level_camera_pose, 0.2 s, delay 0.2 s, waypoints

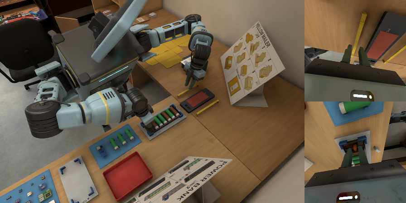R -49 748 492, 16 98 12, -56 -1 83, 20. L 177 749 738, -21 97 -13, 57 1 -82, 22. Base. Camera 802, -3 77 64, 100 4 0
R488687373516598512444499583020 L544687434479597487557501418022 B500500500

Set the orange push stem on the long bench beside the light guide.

R488689373516598511443500582020
